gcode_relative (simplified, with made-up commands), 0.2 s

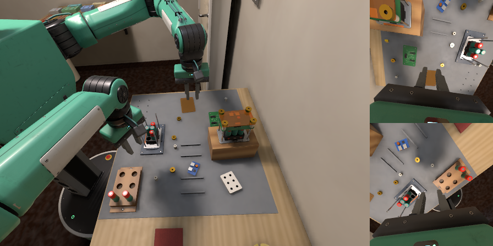R 452 -36 149, 1 0 -100, -30 -95 0, 31. L 585 203 169, -1 0 -100, -97 -26 1, 23. Base. Camera 707 -286 592, -21 63 -75, 97 24 -7

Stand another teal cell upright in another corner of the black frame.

T1 G91 G1 X-2.3 Y-44.3 Z-4.2 A0.2 B-0.2 C4.5 S31.0
